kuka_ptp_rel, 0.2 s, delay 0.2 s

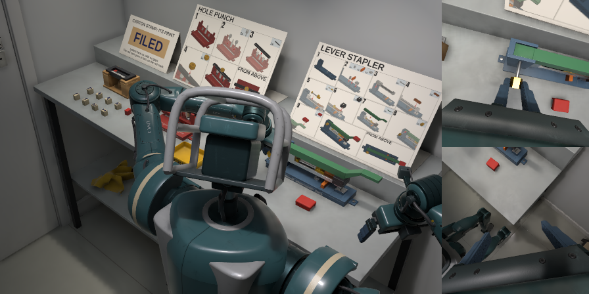R joints 100 76 -61 134 -65 91 10, 318 -221 186, 26 33 -91, 80 -59 1, 105. L joints 119 54 -112 116 -97 71 62, 496 227 95, 45 0 -90, 0 -100 0, 24. Torso joints 258. Base. Camera -511 -455 966, 61 54 -58, 66 -75 1

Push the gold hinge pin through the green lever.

L: PTP_REL {A1 -0.91, A2 -1.20, A3 0.20, A4 -2.33, A5 -0.43, A6 -0.87, A7 -0.82}
L: GRIP(1.2)
